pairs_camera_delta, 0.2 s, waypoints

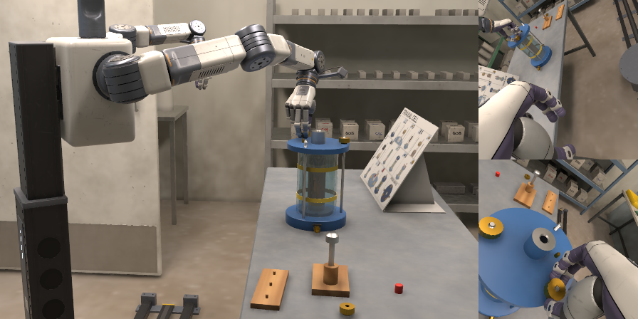R 193 -80 1766, 1 97 22, -38 21 -90, 23, tips 14 27 124, 24 66 125, 6 66 125, -10 43 56, -22 42 51. L -149 -281 2272, 0 97 23, -37 -21 90, 39, tips 15 -20 125, 23 -73 125, 7 -74 125, -10 -40 66, -21 -39 59. Base. Camera 577, 0 -97 -23

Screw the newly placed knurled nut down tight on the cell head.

R: position x=+1 y=+0 z=-1 rotation rx=+0.1 ry=-18.2 rz=-3.5 grip=+6 thumb thumb_x=+0 thumb_y=-4 thumb_z=+0 index index_x=+0 index_y=+3 index_z=+0 middle middle_x=+0 middle_y=+4 middle_z=+0 ring ring_x=+0 ring_y=+0 ring_z=+0 little little_x=+0 little_y=+0 little_z=+0 | L: position x=+0 y=+0 z=+0 grip=-1 thumb thumb_x=+0 thumb_y=+0 thumb_z=+0 index index_x=+0 index_y=+0 index_z=+0 middle middle_x=+0 middle_y=+0 middle_z=+0 ring ring_x=+0 ring_y=+0 ring_z=+0 little little_x=+0 little_y=+0 little_z=-1 | base forward=+0 left=+0 turn_left=+0.0
